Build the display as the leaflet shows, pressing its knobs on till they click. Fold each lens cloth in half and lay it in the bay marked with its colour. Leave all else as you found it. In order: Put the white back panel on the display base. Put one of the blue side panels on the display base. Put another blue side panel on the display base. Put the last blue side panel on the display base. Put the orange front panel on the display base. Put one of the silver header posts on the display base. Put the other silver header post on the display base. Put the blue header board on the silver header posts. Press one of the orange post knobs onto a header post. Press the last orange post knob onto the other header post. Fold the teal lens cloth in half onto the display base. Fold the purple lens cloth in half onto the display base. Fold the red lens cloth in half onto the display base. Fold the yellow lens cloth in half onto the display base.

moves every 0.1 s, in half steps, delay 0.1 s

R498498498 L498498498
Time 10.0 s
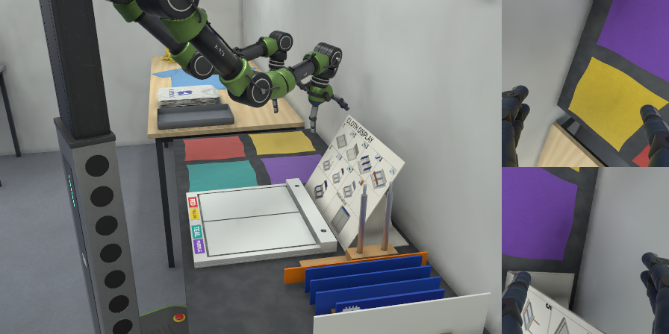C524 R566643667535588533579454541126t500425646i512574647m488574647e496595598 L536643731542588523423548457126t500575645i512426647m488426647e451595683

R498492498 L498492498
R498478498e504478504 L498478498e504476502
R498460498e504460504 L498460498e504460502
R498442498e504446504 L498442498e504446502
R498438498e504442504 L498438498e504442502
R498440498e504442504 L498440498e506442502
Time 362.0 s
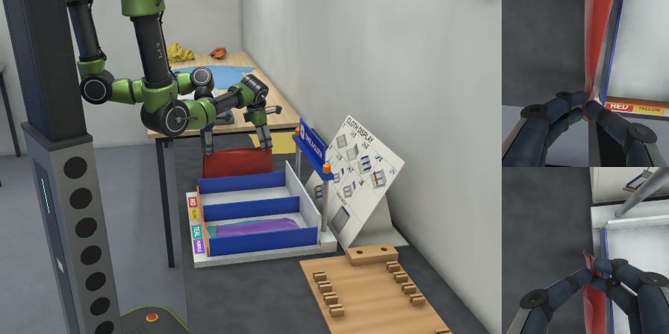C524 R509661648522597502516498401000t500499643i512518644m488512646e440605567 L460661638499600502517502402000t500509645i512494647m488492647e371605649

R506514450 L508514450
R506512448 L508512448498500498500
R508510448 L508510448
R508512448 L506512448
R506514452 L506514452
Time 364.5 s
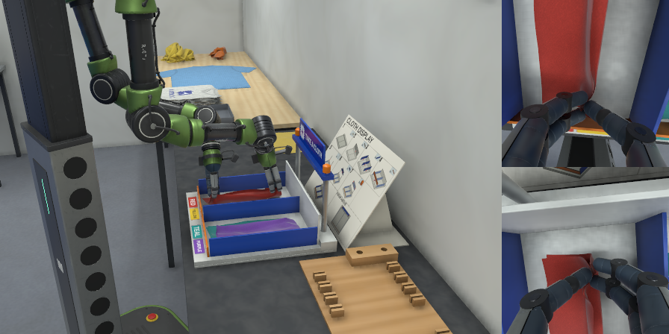C524 R515683612523597502517498401000t500499643i512517645m488511646e430605560 L467683603500600502517502402000t500507645i512494647m488494646e384604644

R499518486t500509496 L499520486
R499518488 L499518488
R500516490 L500518490
R500516490m500489496 L500516490
R500514492 L500516492
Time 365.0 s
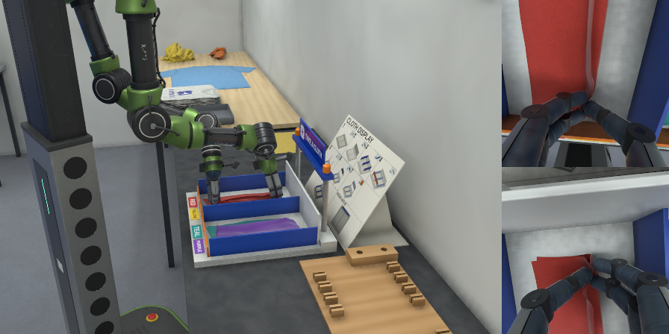C524 R516687610523597502516498401000t500499643i512517645m488512646e430605560 L467687600500600501517501402000t500507645i512494647m488494646e386603642

R500512494i500497499 L498512494
R498508496 L498510496
R498506498
hold
hold
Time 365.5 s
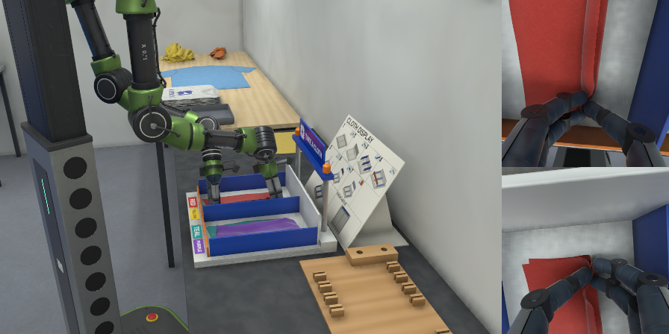C524 R516689609523597502516498401000t500499643i512517645m488512646e431605560 L467689599500600501517501402000t500507645i512494647m488494646e388603641

R498498500
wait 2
Rt500507497m500491497 Lt500491495i500509495m500508496
Rt500496500i500500501m500498499 Lt500500498i500500498m500499498
Rt500484502i500502502m500506500 Lt500511500i500489499m500489500
Rt500480502i500503502m500509500 Lt500514501i500486500m500485500
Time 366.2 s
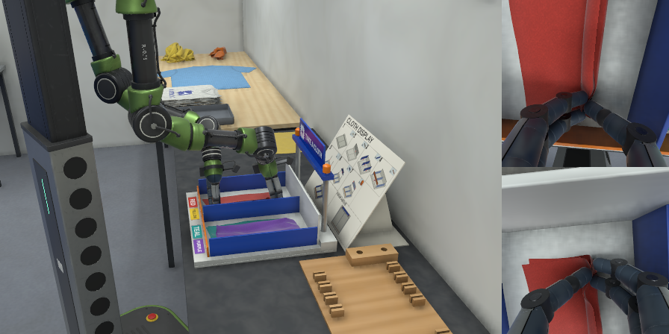C524 R516689609523597502516498401000t500499644i512517645m488512646e431605560 L467689599500600501517501402000t500507644i512494646m488494646e388603641

Rt500482502i500503501 Lt500514502i500485501m500486501
Rt500491500 Lt500507501i500492501m500492501
hold
hold
hold
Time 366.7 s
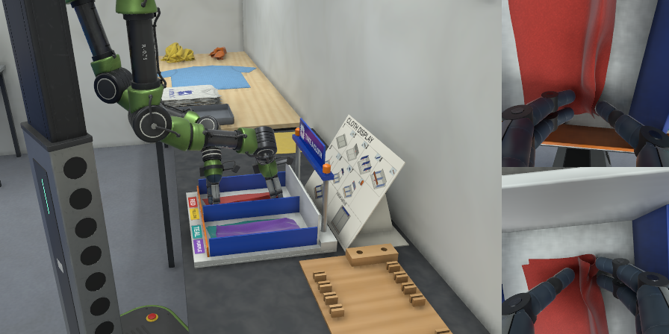C524 R516689609523597502516498401025t500479645i512520647m488520646e431605560 L467689599500600501517501402025t500521645i512480647m488479647e388603641

hold
R498494496 L498494498
R500490494 L498490494
R500488490 L498488492
R500486490 L498486492
R497486488 L500486492
R497486488 L500486490
